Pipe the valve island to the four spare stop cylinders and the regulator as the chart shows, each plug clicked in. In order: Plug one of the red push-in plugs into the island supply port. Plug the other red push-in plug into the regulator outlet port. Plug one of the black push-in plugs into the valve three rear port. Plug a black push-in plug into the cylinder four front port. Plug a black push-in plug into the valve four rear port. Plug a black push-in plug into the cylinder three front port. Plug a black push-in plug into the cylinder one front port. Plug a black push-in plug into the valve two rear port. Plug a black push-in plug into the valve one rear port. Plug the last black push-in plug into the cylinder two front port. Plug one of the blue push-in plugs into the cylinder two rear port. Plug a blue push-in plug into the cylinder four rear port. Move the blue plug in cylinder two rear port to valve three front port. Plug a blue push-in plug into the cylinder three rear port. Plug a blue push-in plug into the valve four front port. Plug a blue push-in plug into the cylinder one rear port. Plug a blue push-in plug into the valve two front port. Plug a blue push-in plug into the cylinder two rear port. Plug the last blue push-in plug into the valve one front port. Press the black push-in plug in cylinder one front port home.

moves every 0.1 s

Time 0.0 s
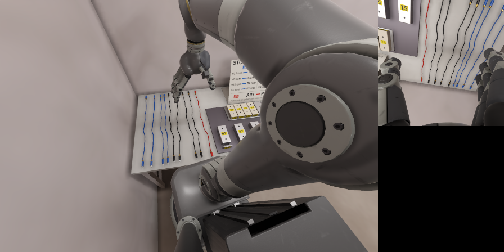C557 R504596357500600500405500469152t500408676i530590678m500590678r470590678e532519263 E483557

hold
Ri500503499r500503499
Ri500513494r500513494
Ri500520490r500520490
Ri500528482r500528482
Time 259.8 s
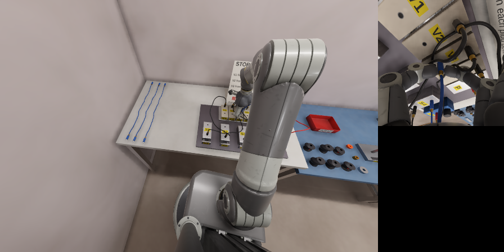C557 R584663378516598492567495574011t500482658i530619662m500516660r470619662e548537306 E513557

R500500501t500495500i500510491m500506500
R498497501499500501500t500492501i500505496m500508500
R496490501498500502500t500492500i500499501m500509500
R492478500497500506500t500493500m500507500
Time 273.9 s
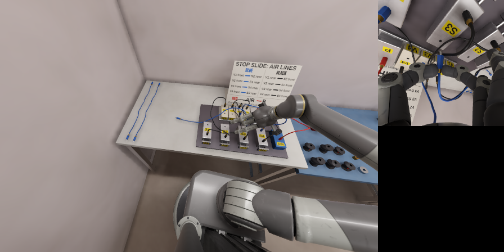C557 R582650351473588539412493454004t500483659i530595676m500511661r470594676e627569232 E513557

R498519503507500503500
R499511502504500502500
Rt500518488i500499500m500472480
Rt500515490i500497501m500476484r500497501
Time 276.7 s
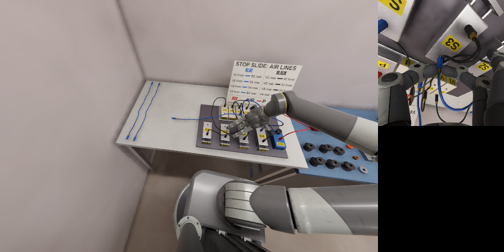C557 R582659350485596522411497454004t500483660i530595676m500510661r470595676e624561246 E513557

R500502496491500493500
R500504497493500496500
R500506498
R500507498
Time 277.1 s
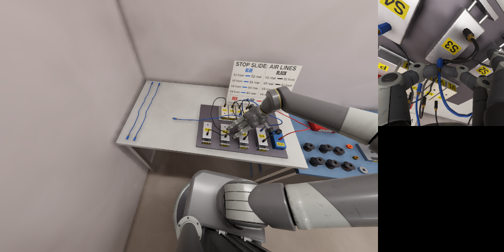C557 R583659350490598515411498454004t500483660i530595676m500510661r470595676e621556253 E513557

R500508497
R501509497
R501509497
R500506499
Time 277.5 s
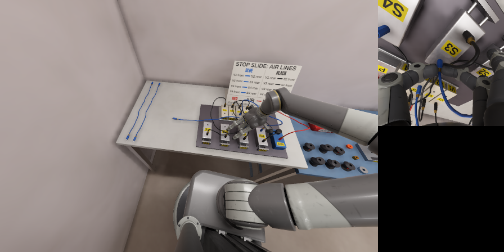C557 R583661349490598515411498454004t500483659i530595676m500511661r470595676e621557253 E513557

R500506500
hold
R500506500
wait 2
R500500501500500500500
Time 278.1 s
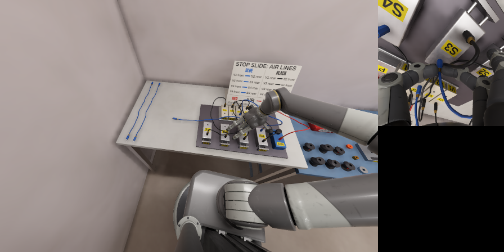C557 R583661349490598515411498454004t500483659i530595676m500511661r470595676e621556253 E513557

hold
hold
hold
R500500500
hold
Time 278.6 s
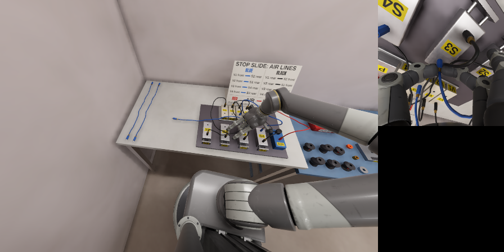C557 R583660349491598515411498454004t500483659i530595676m500511661r470595676e621556252 E513557

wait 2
Ri500501500
Rt500515490i500509496m500479485r500509496
Rt500505496i500517491m500495494r500520489
Rt500499498i500523486m500505498r500528482
Rt500498498i500520486m500506498r500522484
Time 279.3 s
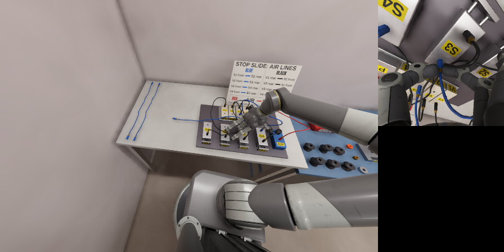C557 R583661349490598515411498454006t500483658i530614666m500512660r470617663e621556252 E513557

Ri500513490m500506500r500512490
Ri500506494
Rt500499500i500505496m500501500
R500499500t500495500m500504500
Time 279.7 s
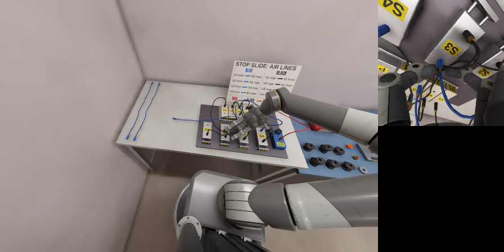C557 R583660349491598515411499454012t500481657i530620661m500517660r470624657e621556252 E513557

R501495498t500494500i500503497m500505500
R504488496499500500500i500505496
R507475493
R511462493497500501500
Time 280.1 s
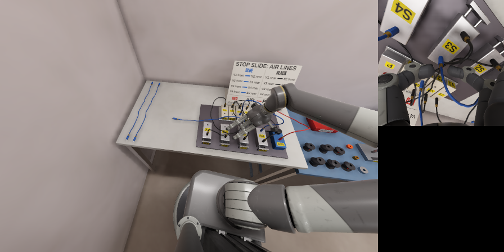C557 R585652347491599514411498454022t500476657i530623659m500522660r470624657e619554248 E513557

R515453495494500501500e489488490
R516450498492500501500t500500501i500502498e487486500
R513449500489500501500e483482511
R509447501487500501500e480479520
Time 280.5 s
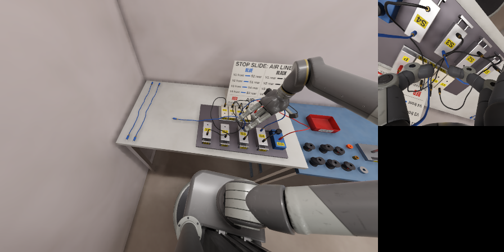C557 R591630346489599502411491455023t500476658i530623659m500522660r470624657e613547247 E513557

R506446502487500502500e478479525
R504446503487501501500e476480527
R500450506488506500500i500503497
R495455512489512499500
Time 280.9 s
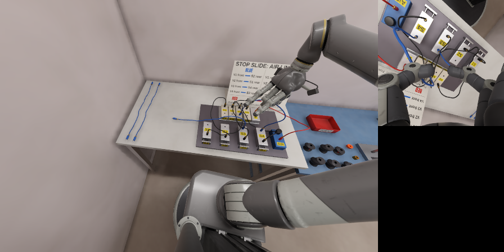C557 R592607347487598485409482462023t500476658i530623659m500522660r470624657e603539257 E513557

R493464516491516499500
R492472517493517498500
R492479518495518498500
R491482518496519498500
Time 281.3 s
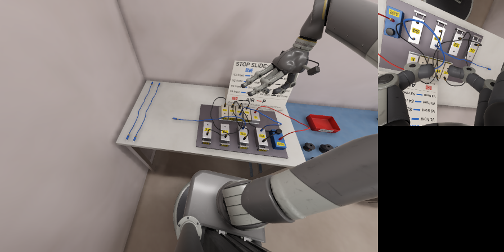C557 R588595354484597480402482490023t500476658i530622659m500522660r470624657e596536269 E513557

R490485517496518498500
R488487516496518498500
R484491514496518499500e497503517
R480494512496518500500e498504514
